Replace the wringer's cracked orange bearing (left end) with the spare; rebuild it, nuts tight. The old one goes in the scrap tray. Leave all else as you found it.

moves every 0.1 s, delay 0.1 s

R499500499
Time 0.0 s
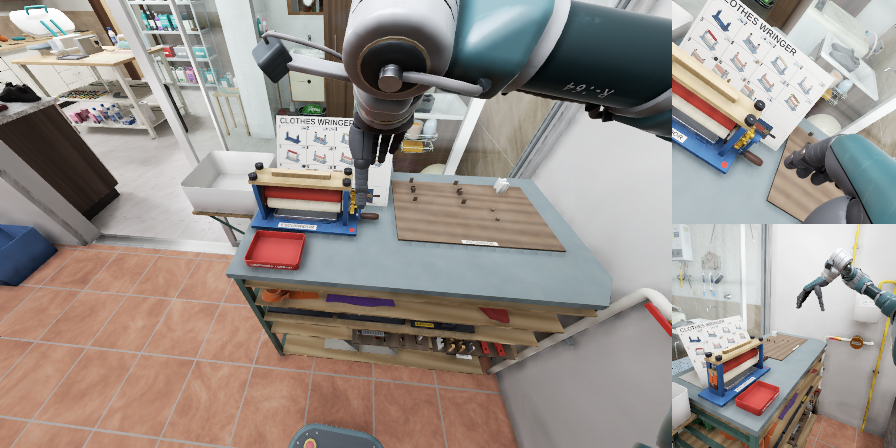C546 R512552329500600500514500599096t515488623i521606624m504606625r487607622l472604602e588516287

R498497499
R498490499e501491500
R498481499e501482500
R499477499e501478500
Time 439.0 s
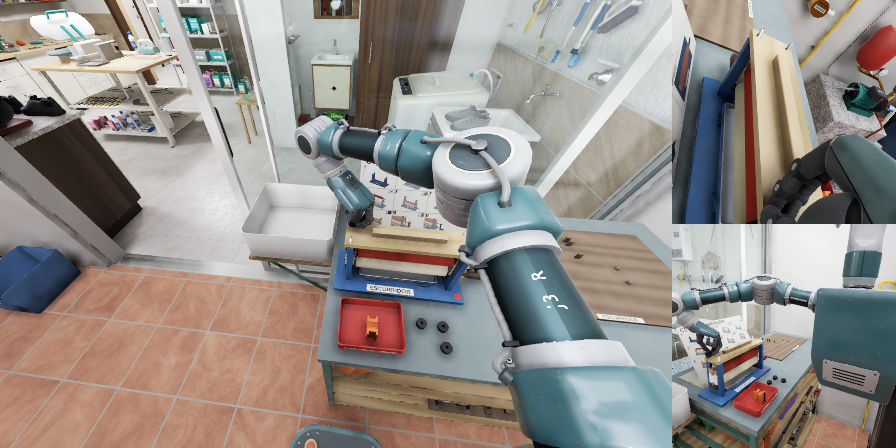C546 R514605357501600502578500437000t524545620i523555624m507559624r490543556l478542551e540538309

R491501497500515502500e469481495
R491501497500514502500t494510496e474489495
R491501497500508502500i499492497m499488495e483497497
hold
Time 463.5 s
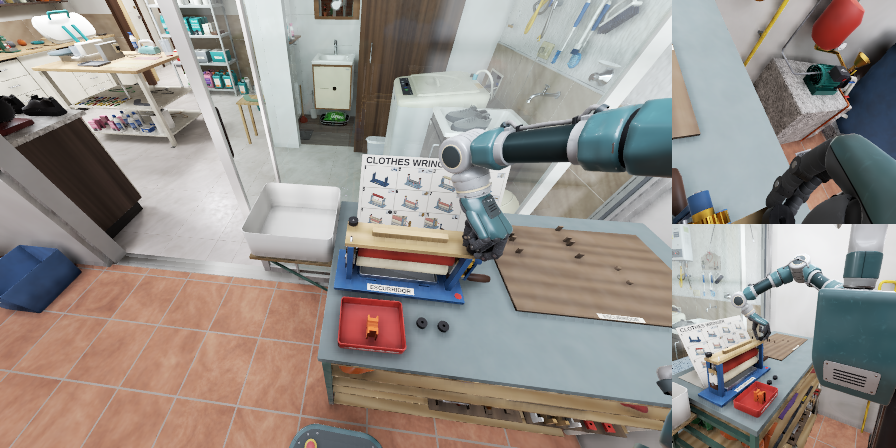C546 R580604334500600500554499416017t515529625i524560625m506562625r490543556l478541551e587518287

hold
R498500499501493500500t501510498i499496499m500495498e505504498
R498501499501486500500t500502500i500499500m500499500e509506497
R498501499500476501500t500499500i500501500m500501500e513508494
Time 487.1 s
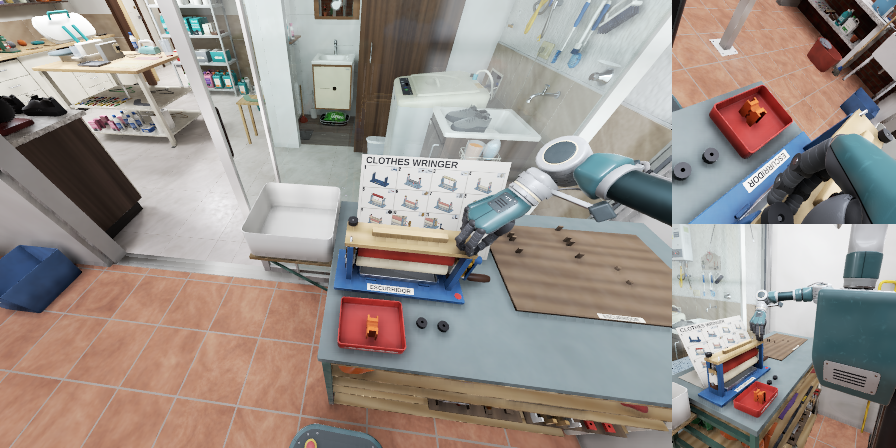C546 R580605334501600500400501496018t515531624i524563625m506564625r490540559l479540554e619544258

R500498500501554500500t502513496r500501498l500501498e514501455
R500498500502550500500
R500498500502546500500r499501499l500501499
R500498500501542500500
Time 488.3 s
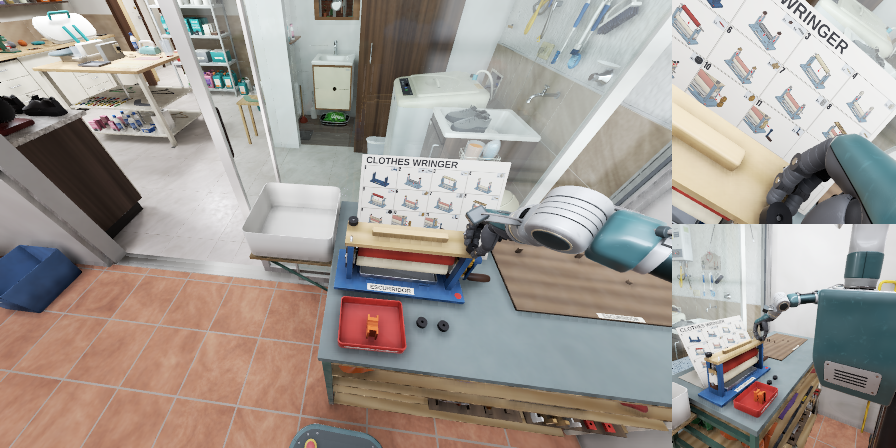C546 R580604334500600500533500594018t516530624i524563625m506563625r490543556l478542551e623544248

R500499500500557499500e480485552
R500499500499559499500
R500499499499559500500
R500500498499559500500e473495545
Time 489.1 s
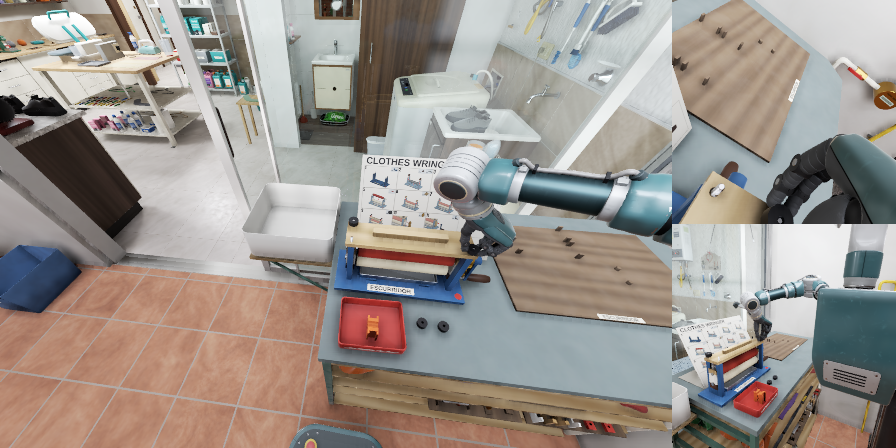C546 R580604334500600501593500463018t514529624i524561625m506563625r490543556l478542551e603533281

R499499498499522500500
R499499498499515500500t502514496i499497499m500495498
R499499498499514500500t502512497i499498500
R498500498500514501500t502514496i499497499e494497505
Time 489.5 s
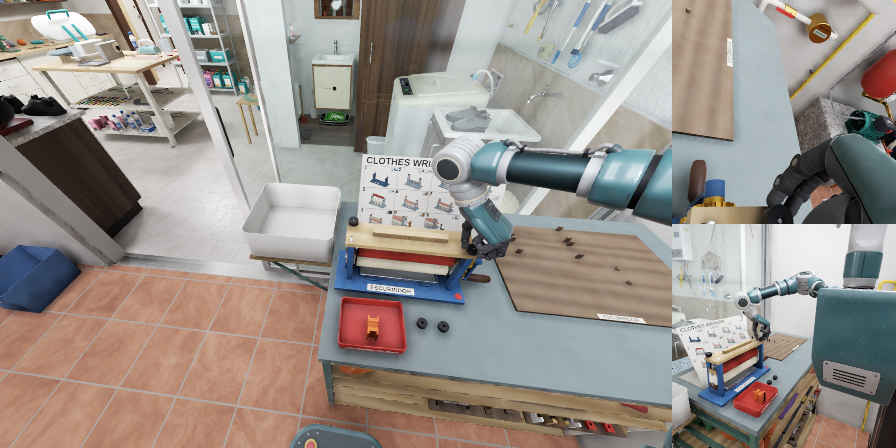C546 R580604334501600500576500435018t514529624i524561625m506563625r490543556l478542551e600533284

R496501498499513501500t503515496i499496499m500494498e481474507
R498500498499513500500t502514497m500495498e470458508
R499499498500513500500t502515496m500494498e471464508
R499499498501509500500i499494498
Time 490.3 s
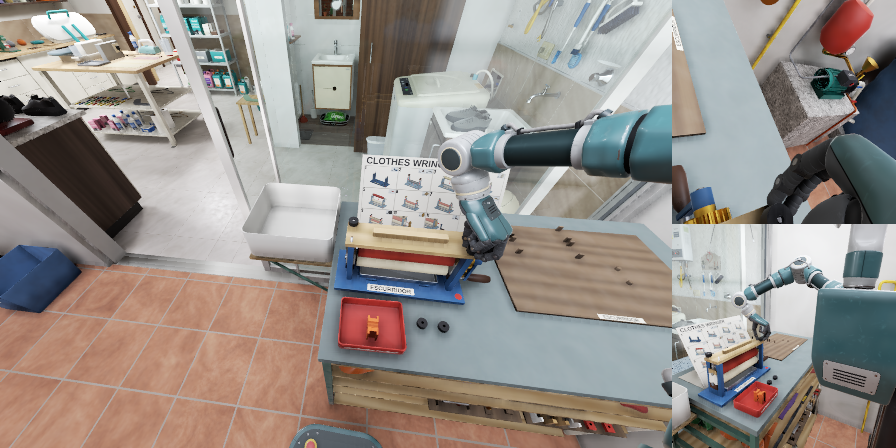C546 R580605333500600501558501418018t515530625i524562625m507563625r490543556l478542551e590519286

R499500499499494500500t500504499i500499500m500498499
R499499498500487500500t500499500i500501500m500501500
R499499498501477500500t500499500i500501500m501502500e510504494
R499500498500468500500t500499500i500502500m500503500e517510490
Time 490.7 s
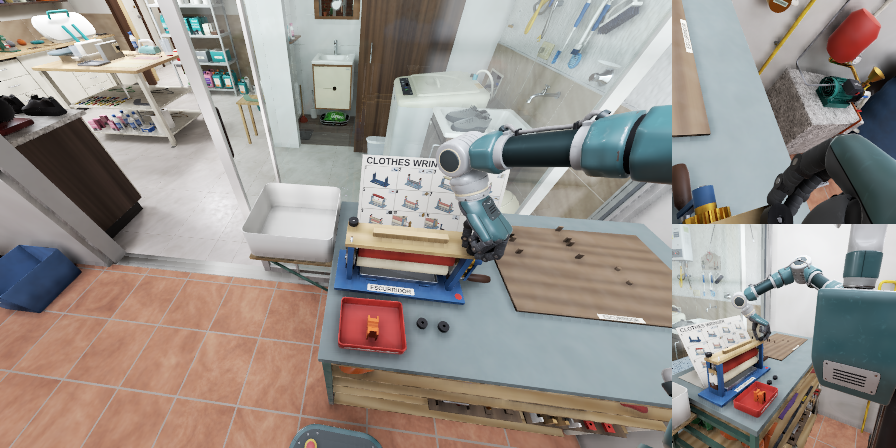C546 R580604333500600500567500426021t516528625i524563625m506564625r490543556l478542551e591519285

R499500499500457500500t499498500i500502500m500503500e523512485
R499499499500448499500t499497500i500504500m500504500e527511479
R498498499501444499500i500503500e533516473
R498499499501443500500r500499502l500499502e538524466
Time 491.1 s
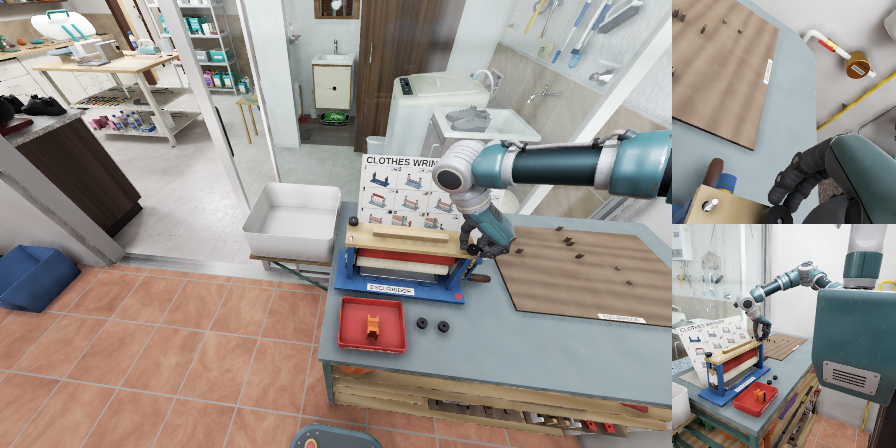C546 R580604333500600500598500482027t515525625i524566625m507568625r490543556l478542551e602524277

R499499499501444500500i500501500r500499504l501498503e539528459
R499499499501444499500t500501499i500501500r500497505l501498506e538532453
R499499499501444499500r500499506l500499503
R499499500501444500500t500501500i500501500r500500504
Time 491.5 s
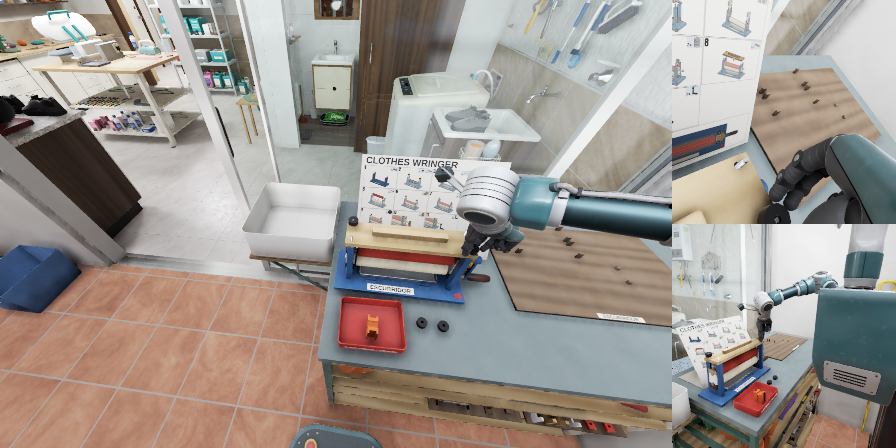C546 R580604334500600500581500558029t515525624i524568625m507569625r490540561l479540555e617535259

R499499500501445500500r500501503l500500502
R499499499501447500500r500500502
R500499499501452500500r500500502e510515464
R500499500500457501500l500500502
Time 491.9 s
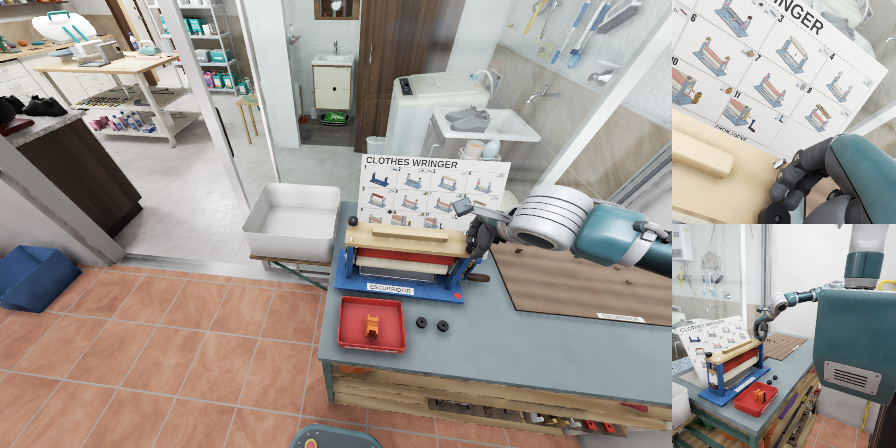C546 R580604334501600500518500598029t515525625i524568625m507569625r490541565l478540558e623543242

R499499500500459501500r500500501
R499499500501460501500
R500499500501461500500
R500499500500461500500
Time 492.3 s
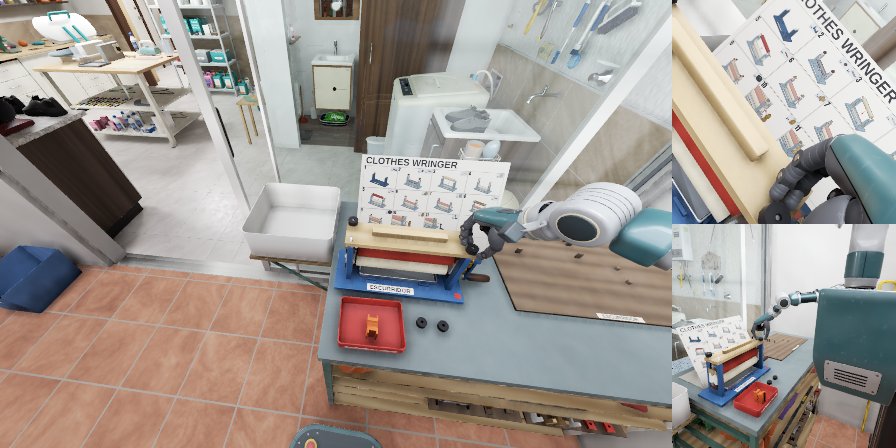C546 R580605334501600500460500592029t515525625i524568625m507569625r490541566l478540559e624545239

R498499500500459500500l501499500
R498499500500457500500
R498500500500453500500e493499530
R498500499500448500500
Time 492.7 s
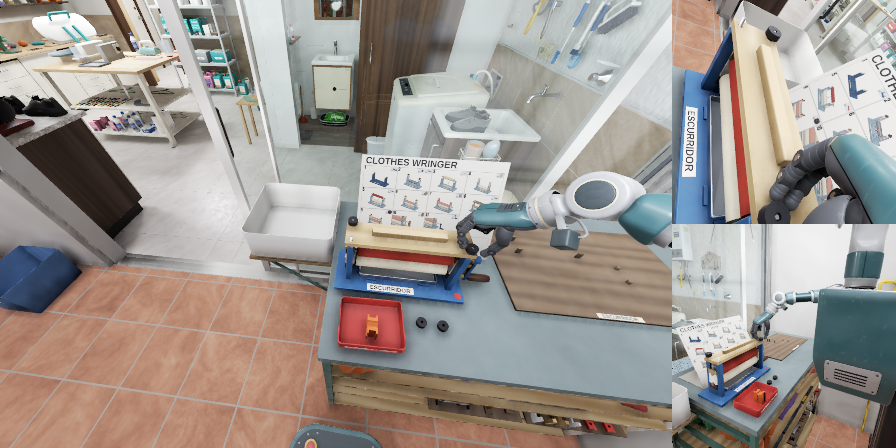C546 R580604334501600500416501554029t515525625i524568625m507569625r490540566l479539559e622545248

R498500499500445500500e485498544
R498500499500443500500
R498500499500443500500e476497550
R498500499500443499500
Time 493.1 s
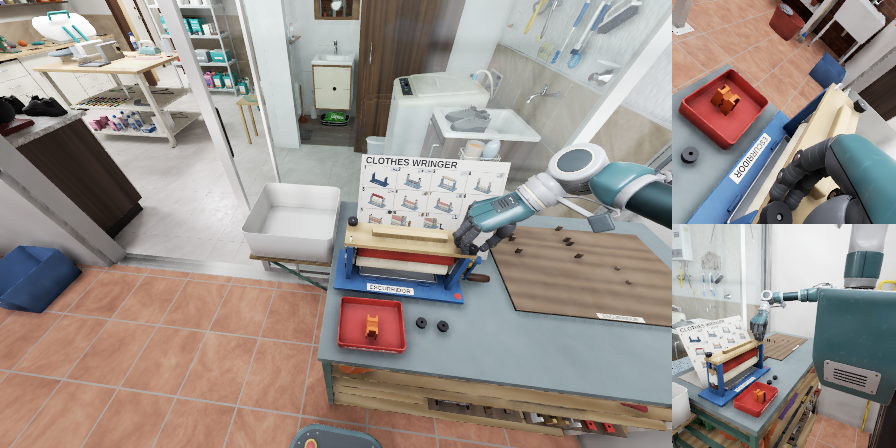C546 R580604334500600501402500479029t515525625i524568625m507569625r490540566l479539559e615545267

R499500498500443499500
R499500498500443498500e474498537
R499500498500443498500
R499499499500443498500e478493525
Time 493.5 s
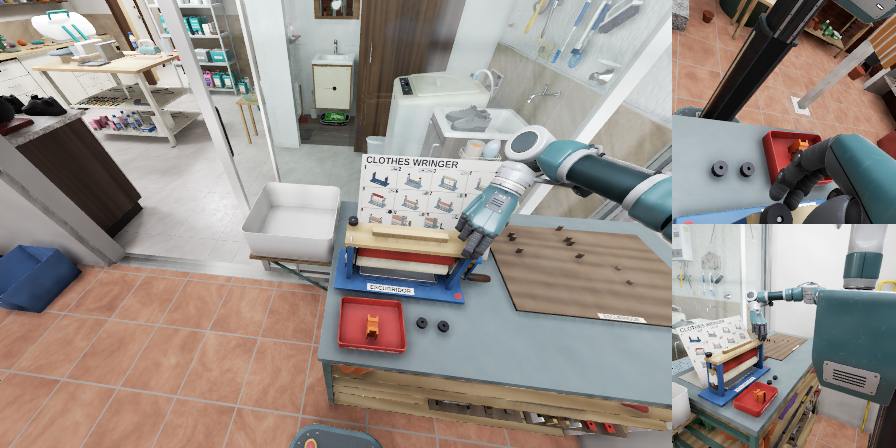C546 R580604334499600501448501415029t515525625i524568625m507569625r490540566l479539559e605544281

R499500498500442498500
R500499499500442498500e488490510
R499499499500455498500e491487506
R499499499500477498500
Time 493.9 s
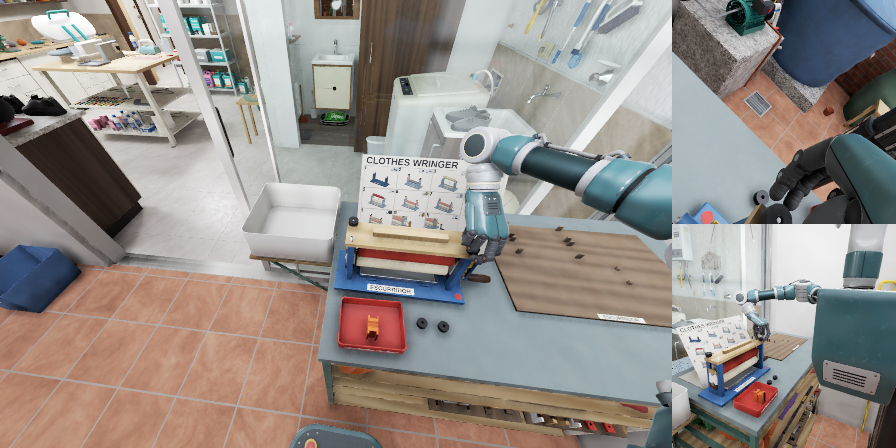C546 R580604333499600500525500403029t515525625i524568625m507569625r490540566l479539559e600540285

hold
hold
hold
hold
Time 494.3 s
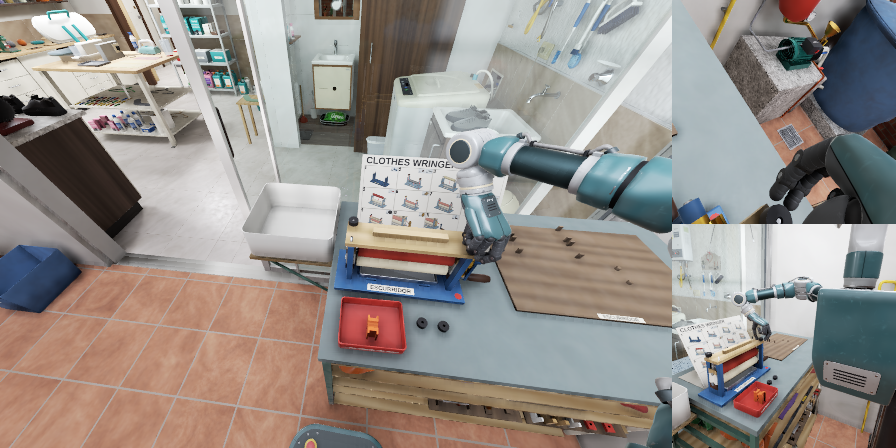C546 R580604333500600500536500407029t515525625i524568625m507569625r490540566l479539559e600539286

Rt500504500i500498500m499497500
R499499500501501500500t500506500i500496500m499495500
R499500500501502500500t500506500m500495500
R499500499500504500500t500506499i500496500m500495500
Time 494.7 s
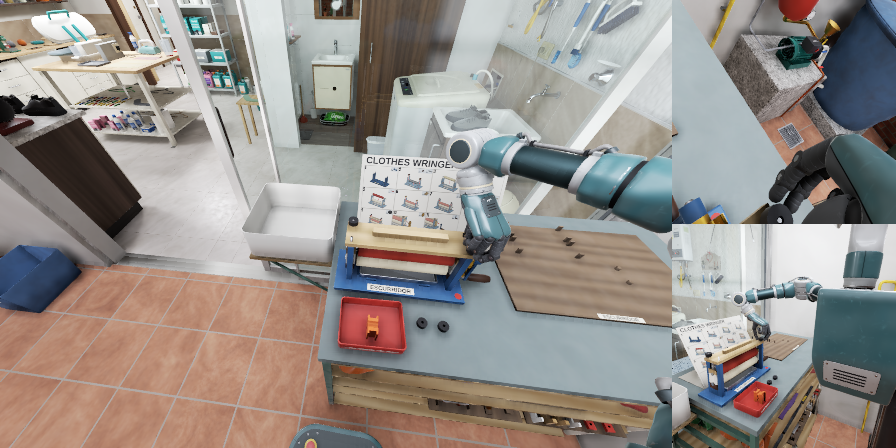C546 R580604334500600501535501406021t515529625i524565625m506565625r490540566l479539559e600539285

R499500499500507500500t500500499i500496500m501500500
R499500499500512500500i500496500m500501500
R499500499500521500500t501507499i500499500m500497499
R499499499500530501500t502515496i499496498m499492497r500500498l500501498
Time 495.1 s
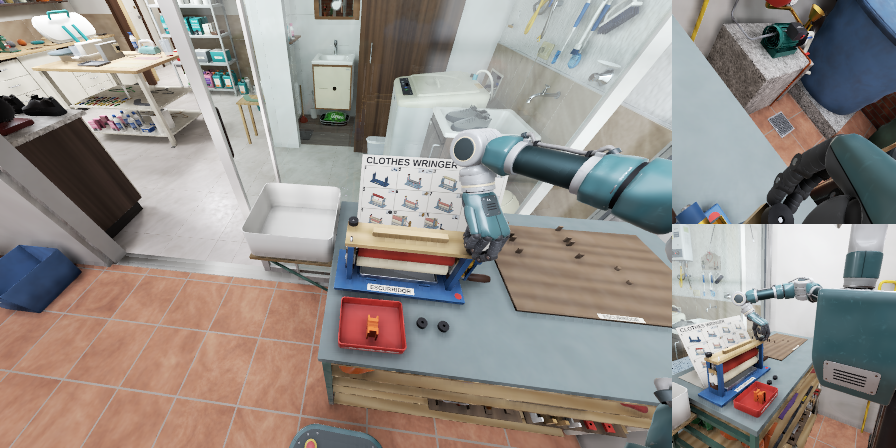C546 R580605334500600500517500402021t514528624i524563626m507565625r490540566l479539559e600540286

R499499499500541501500t503516496i499496498r500500497l501500497e507504493
R499499499500550501500t503516495i498493497
R499499499500555500500t503517495i498492498m500492497r500500497l501500497
R499499498500556500500t502518494i498490497r500500497e521505475
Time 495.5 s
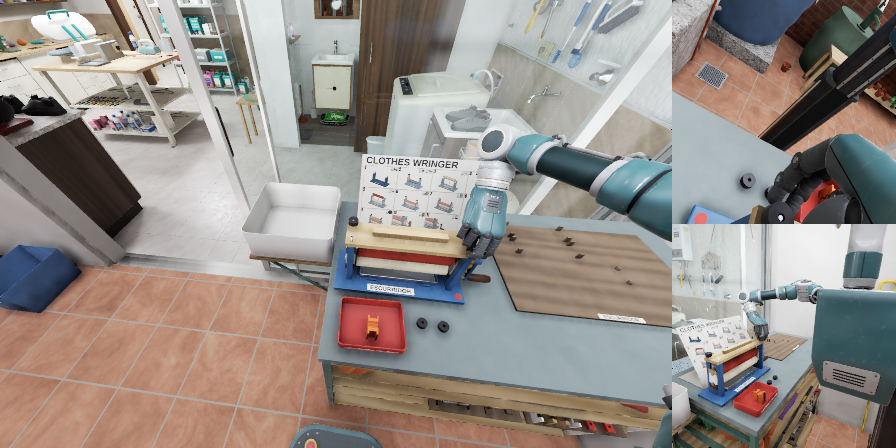C546 R580605334500600501453501412018t515532624i524564625m506564625r490540563l479539556e605543281

R499498499500556501500m500491496l500500498
R499498499500555501500t502520493i499489497m500490496r500500497l500500498e525502462
R499498499500555501500t503522492i498488496m500489495l500500498
R499498499500553500500r500501497l500501498e522500457
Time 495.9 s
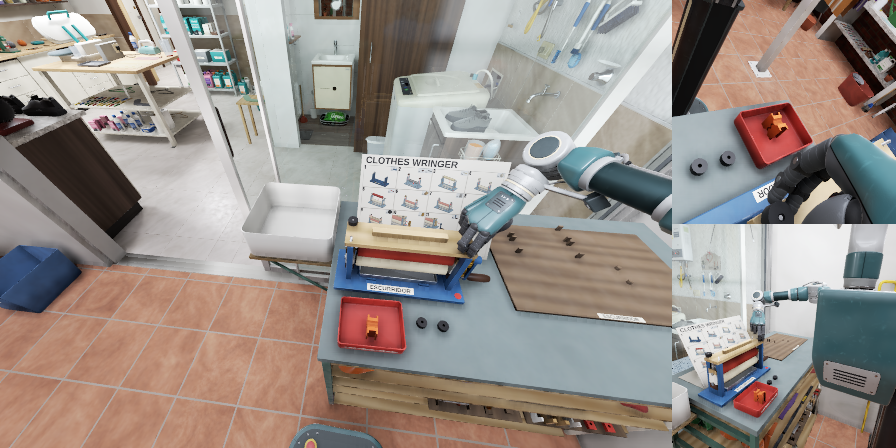C546 R580605334500600500404500472017t514532624i524564625m506564625r490540559l479539553e615544266

R499497500501541500500m499489496
R499497500501528500500
R499498500501520500500r499501498l500501499
R499498500501518500500
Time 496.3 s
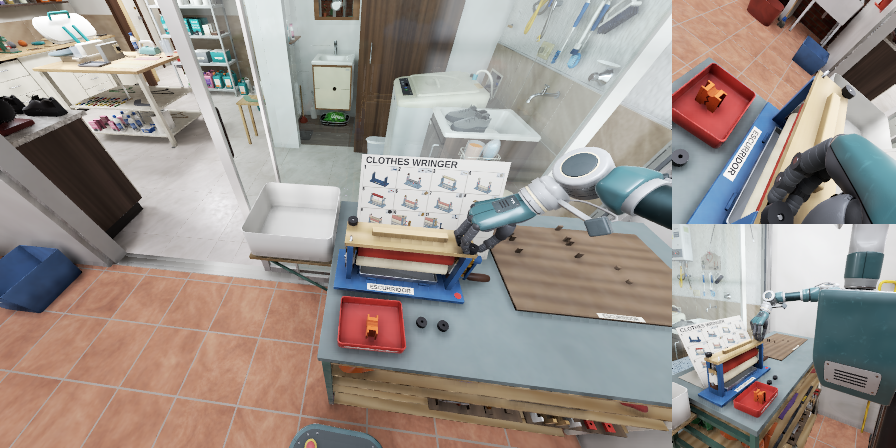C546 R580605334500600500402500518017t515532624i524564625m506563625r490541557l479540552e620544255

R499497500501518500500
R499497500501520500500
R499498500501529500500t501521493r500502499l500501499e506498477
R500497500501539500500
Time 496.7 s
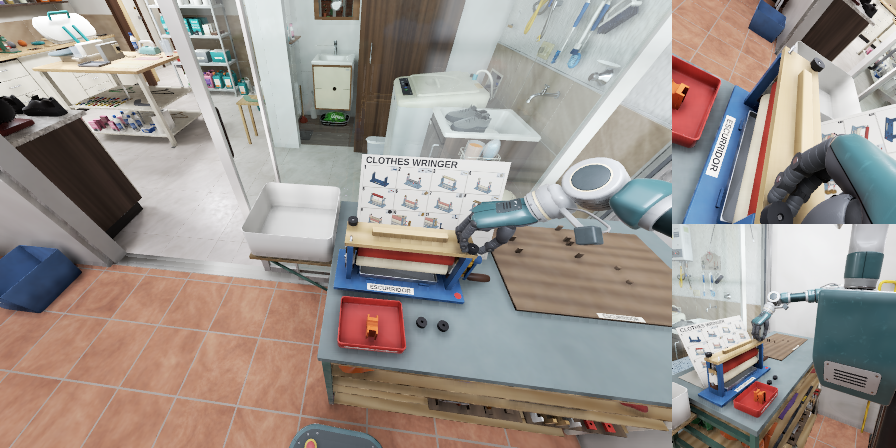C546 R579605334500600500412500548017t516532624i524564625m506563625r490542556l478541551e622544248

R500497500501543500500
R499497500500541500500
R499498500500539500500
R499498501501536499500
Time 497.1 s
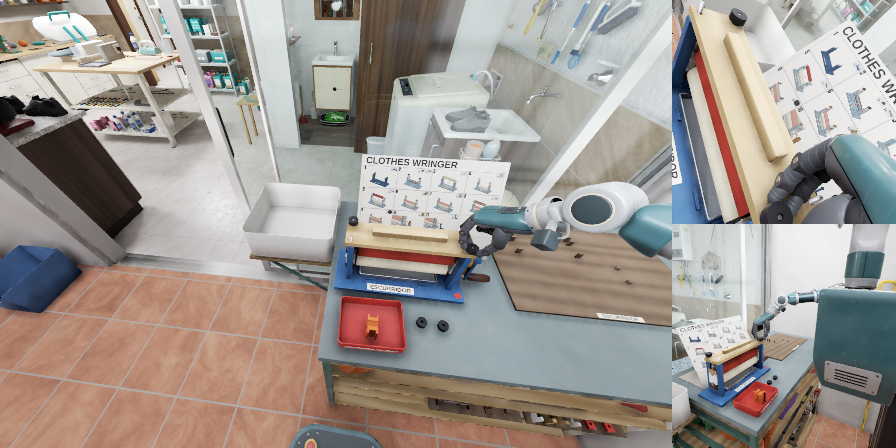C546 R580605334499600500454500589017t516531624i524564625m506562625r490543556l478542550e624544239

R499497500501534499500
R500498501500533500500
R500498501500532500500
R500498500500532500500
